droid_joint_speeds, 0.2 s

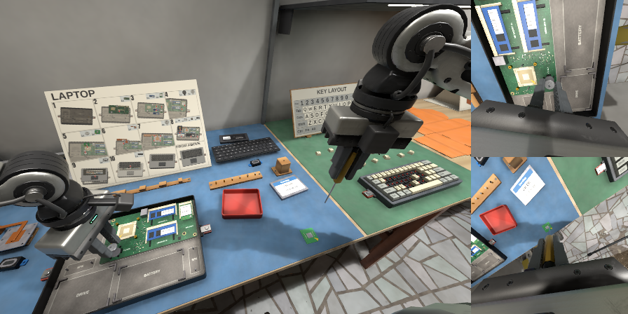R joints 97 78 -71 132 -71 108 81, 290 -290 195, 0 0 -100, -39 -92 0, 16. L joints 104 51 -116 122 -89 72 -41, 362 185 42, -1 -2 -100, -94 34 0, 18. Torso joints 301. Base. Head -17 39. Camera 122 -25 423, 74 -23 -63, -29 -96 0

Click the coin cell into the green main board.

[0.00, 0.01, 0.00, 0.00, 0.00, 0.00, -0.01, 1.00, -0.10, 0.25, 0.08, -0.08, 0.22, -0.20, -0.38, 1.00, 0.000, 0.000, 0.000, 0.00, 0.00, 0.00]
